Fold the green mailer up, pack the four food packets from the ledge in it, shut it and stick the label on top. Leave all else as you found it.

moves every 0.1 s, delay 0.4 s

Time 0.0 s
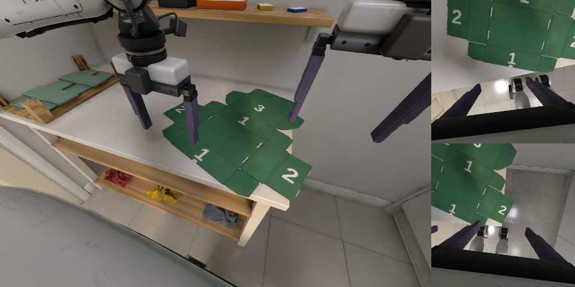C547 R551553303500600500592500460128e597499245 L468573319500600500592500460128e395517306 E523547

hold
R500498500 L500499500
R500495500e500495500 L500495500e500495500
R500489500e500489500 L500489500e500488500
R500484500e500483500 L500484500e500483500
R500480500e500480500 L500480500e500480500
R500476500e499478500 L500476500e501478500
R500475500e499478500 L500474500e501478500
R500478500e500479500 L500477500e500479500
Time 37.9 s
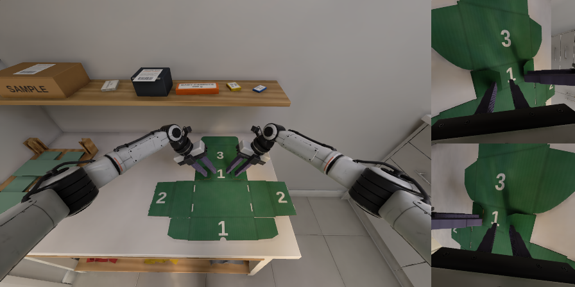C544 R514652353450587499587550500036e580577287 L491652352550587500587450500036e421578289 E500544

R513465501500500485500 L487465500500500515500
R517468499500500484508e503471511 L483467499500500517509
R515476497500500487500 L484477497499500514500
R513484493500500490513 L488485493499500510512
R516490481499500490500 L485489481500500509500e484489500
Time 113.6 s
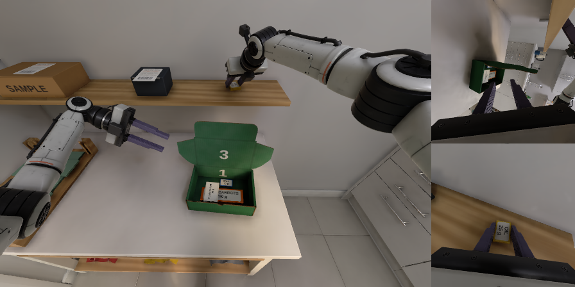C544 R515576413482570569597500525044e561530299 L453601347588546492547417530042e400580279 E500544

R500487497e504490497 L502499500495499499500
R500479488e514480495 L505497501491498498500
R500477477500501500500 L507496501488497497500
R500482464500503500500 L507497501487497497500
R499489454500504500500 L506496501487497497500
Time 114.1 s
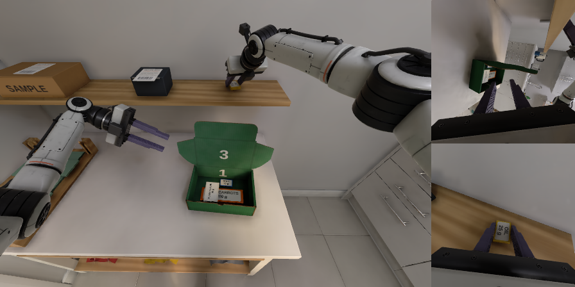C544 R515574413482570569597500525044e561530299 L453601347588546492546417533039e400581279 E500544

R498493446499504500500e531471482 L507496502486496496500
R498494440499504500500e526471480 L507496502485496496500
R497496437499505499500e522475480 L507495502485497496500
R497499437499505499500e516480483 L508495502485496496500
R496506439499505500500e510484487 L507496503485496496500
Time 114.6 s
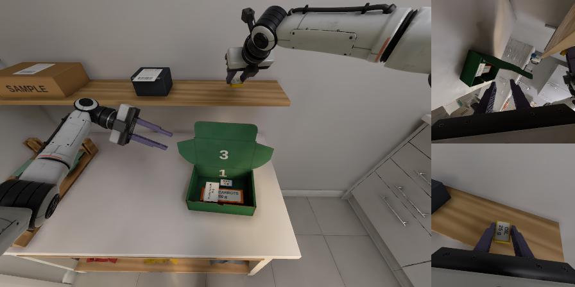C544 R515565395485569571598500521044e575517293 L457599348591538486539425553039e404578282 E500544

R495516441499506500500e504488491 L507496503485496496500
R494525444499506500500e495494498 L507496503485496496500
R493531447499505500500e490498503 L507496503485496496500
R493538454499505500500 L507495503486497496500
R496545464499505500500 L507496503485497497500
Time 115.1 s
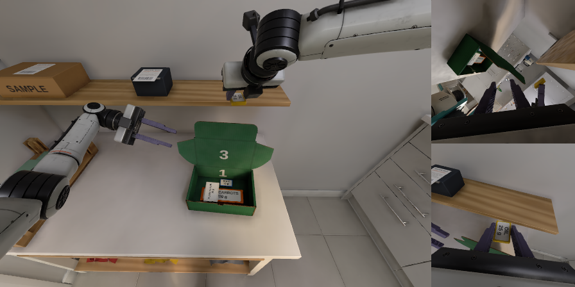C544 R513565361492569572599500511044e586504283 L461596349595526484529441576039e408576286 E500544

R499553476499505500500e477521519 L507496503485496497500
R501559486499505500500e475529521 L507496504485496496500
R501562490499505500500e475535521 L507496504485496496500
R502563492500505500500e476541520 L507495504485496496500
R502562493500504500500e477545516 L507496503486496496500
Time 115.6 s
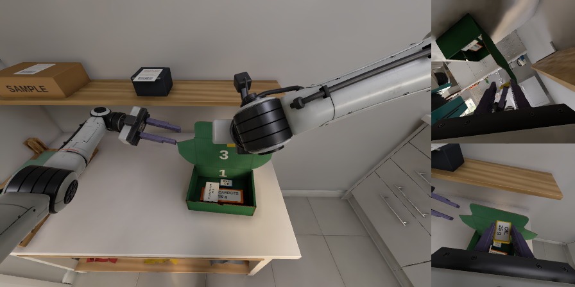C544 R510586336499569572600500501044e580505286 L465594351598515484520464591039e412575288 E500544

R502560495500503500500e482545512 L507497503486497496500
R501557497e493552508 L505497502489498497500
R500555499e504562502 L503497502493498498500e500506496
R501548499e507555498 L502499501496498499500
R500539500500500501500e506544495
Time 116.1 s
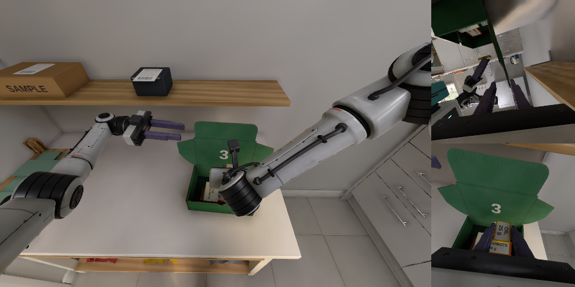C544 R511620331506569572600500492044e567525297 L469592353599504489512490599039e414578287 E500544

R500526500e505531494
R501515500500500500500
R501507500
hold
hold
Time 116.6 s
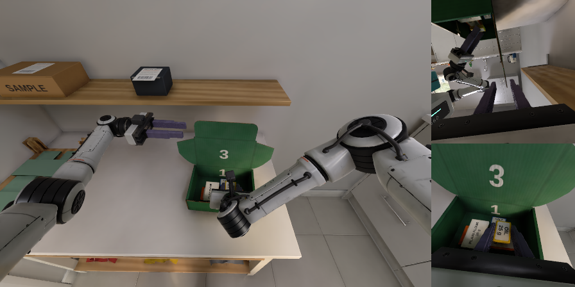C544 R512646331506570572600500491044e566553298 L470590353600500492508500600039e414581285 E500544

R500499500500500500511 L517500498500500500497
L534500497
R500500500 L536500497
R500500500 L528500498
R499497500 L515500499500500500464
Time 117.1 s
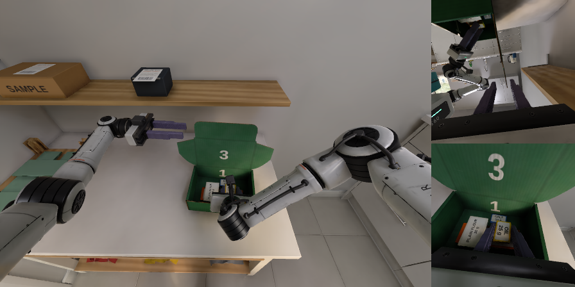C544 R512649331506569572600500491044e567558297 L471591353600500492508500600039e414581286 E500544

R500492500
R500485500 L500500500
R501478500
R507467499499497499500e515472502
R516459499499493498497e527461499 L500500499502500499500
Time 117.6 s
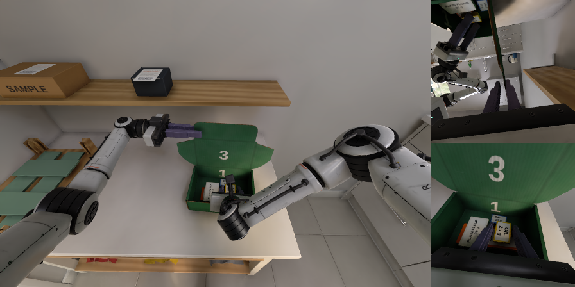C544 R512648331506569572600500491055e567558297 L485591352600500491509500600005e420587283 E500544

R529459497498487497500e548455489 L499501496510500499500
R542463495497482495500e571460474 L499501490521500498500
R549466494497479494500e582462457 L499504484535500497500
R550468494497478494500e578461442 L498506480545500496500
R546472493497479495495e565466434 L498509481547500496500
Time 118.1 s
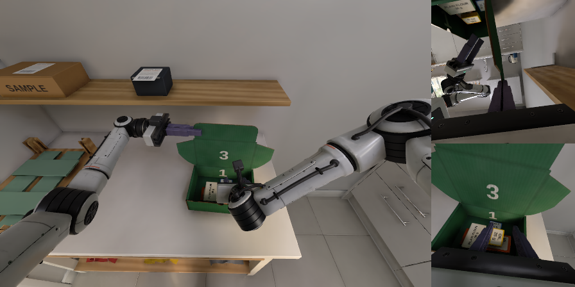C544 R517631330502570571600498499055e575546297 L485591352600500491509497600002e420587283 E500544

R543475493497481495500e550474432 L498510483545500496500
R537478496497483495500e540488436 L499511486542500496500
R528481499497484495500e530505447 L499511489537500496500
R524483501497484495500e522514457 L499511491534500497500
R521485502497483495500e515514468 L499511492533501497500
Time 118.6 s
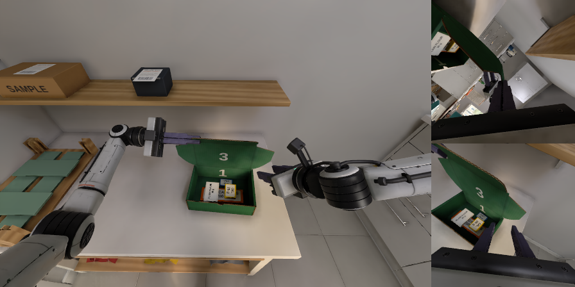C544 R542613327482575564592490539047e614525272 L484593343600500491507432573002e417596275 E500544

R511487507497478494497e505504489 L500512493535501497500
R502489514496474493500e496498511 L500513494537500497500
R496490518495471493500e490496525 L500514496539500497500
R491491522495467492500e483497539 L500515498545500496500
R486491524495465492500e476496548 L500516499550500496500
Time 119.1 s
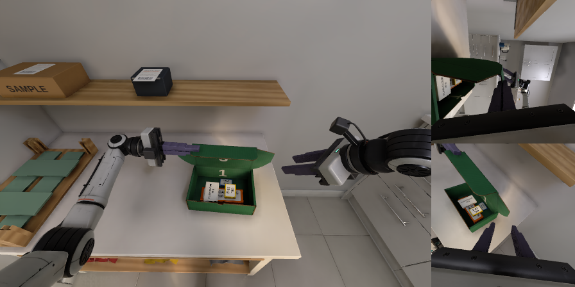C544 R556603327469580552573486566047e630527244 L483599337600500491501401514002e418602268 E500544

R486493520496471494500 L500514501550500496500
R491495513498480496500 L500512503546500496500
R497497506500490498500 L500507502529500498500
L500501500507499500500
L500495498479500502500
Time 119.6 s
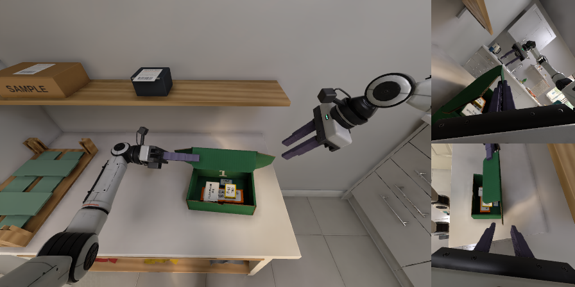C544 R552598338459589521522487597044e623525259 L483607335600500491494423436002e420604266 E500544

L500489497457500504524
L500485499448500505500
L500483503446501505528e492496503
L501482507445501505500e492492508
L499483508449501504530
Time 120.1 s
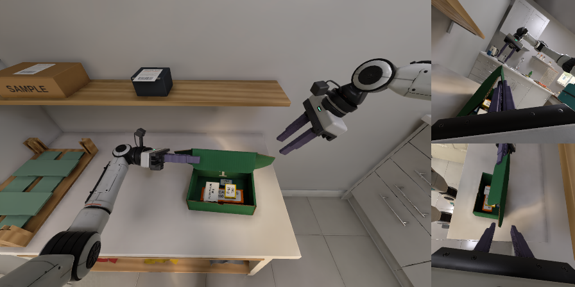C544 R551597340458590515509488599044e618524267 L483608336600500491494430429002e421603267 E500544

L491489506469500502500
L482496503490500501503
L472498502504503503500
L466498503512507505500
L470496504523513509500
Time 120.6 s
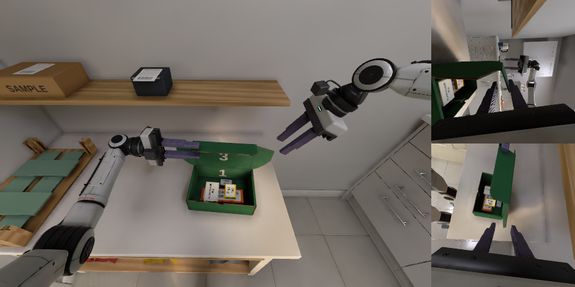C544 R551597340459590515509487599044e618524267 L483599338600500491501401517032e418601269 E500544

L478495504533518514500e490454535
L482494505539521517500e488448532
R500500500 L483495506541522518500e489453525
L483494508542523518500e489460516
L483495510542523518503e484466508
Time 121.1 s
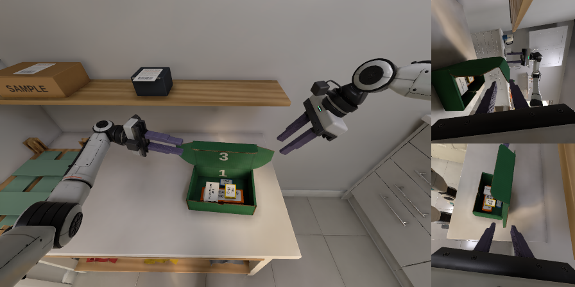C544 R551597340459590515509487599044e618524267 L468597340597514479513401493035e412591277 E500544

L485496511542523518500e482476501
L489499510541523517507e482488495
L496504509539522517500
L501507509536520515500
L504507506528515511500
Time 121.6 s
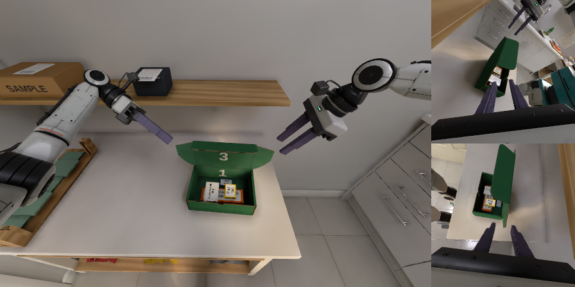C544 R551597340459590515509487599044e618524267 L458594344571565474521445420035e405567289 E500544

L504505503518510507500
L502502502508505503500
L501500501502501500503
L501500500500500500500
hold
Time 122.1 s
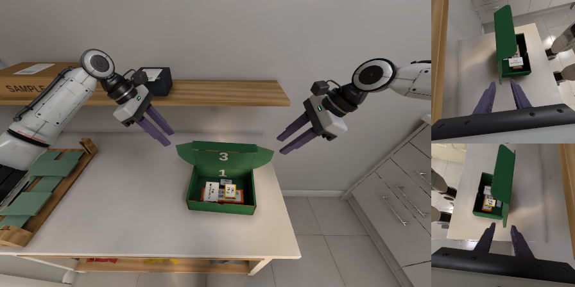C544 R551597340459590515509487599044e618524267 L457596348544590505494508401042e396565284 E500544

hold
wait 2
R495510504499500500497 L504510502499499500496
R490520507498499500490 L509521504498499500489
R487529509497499500500 L514529505
R486531509498500500486e486508518 L515531504498500500496
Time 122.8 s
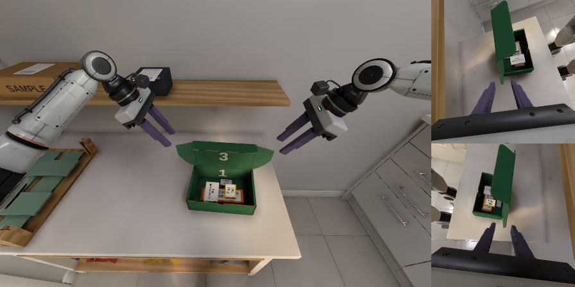C544 R551597340459590515509487599044e618524267 L458596349543590507491512401045e395566284 E500544

R488525505e489505513 L512525502
R493516502500500500460 L507516501500499500470
R497507501500500500462 L503508500
R499502500
hold
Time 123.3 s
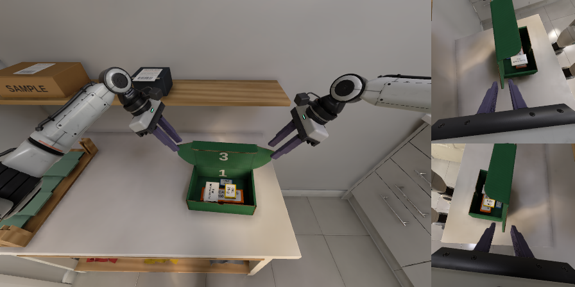C544 R546608344458590511508491599044e612528274 L463608350543590505492509401030e400570285 E500544

hold
hold
hold
hold
R499500500500502500500 L501502499500499500500
